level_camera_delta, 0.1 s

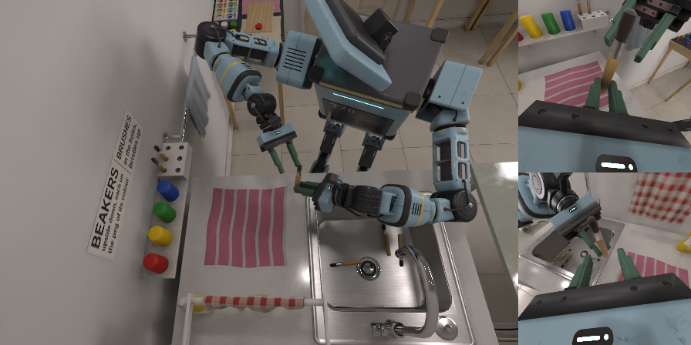R 4 797 417, 36 44 -82, -86 -18 -47, 45. L 34 841 364, -83 40 39, 51 24 83, 15. Base. Camera 1975, -10 89 45, 99 11 0

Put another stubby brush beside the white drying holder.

R504504494 L500500500500500500495 B500500500
